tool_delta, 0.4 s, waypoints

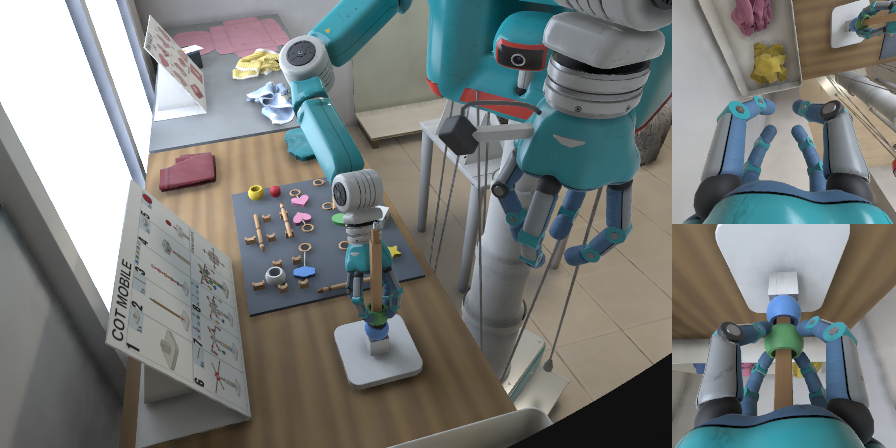R 34 653 576, 11 85 -51, 82 -37 -44, 40, tips 0 -27 123, 27 0 123, 0 26 123, -26 0 123. L 165 276 313, 0 100 0, -73 0 68, 30, tips 0 22 123, 22 0 123, 0 -22 123, -22 0 123. Base. Camera 771, -4 62 78, 100 6 0

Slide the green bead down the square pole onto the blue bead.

R505495511500500500485t500503499i495502499m499495498r505502498 L500500500500500500501i500500500m500500500r500500500 B500500500
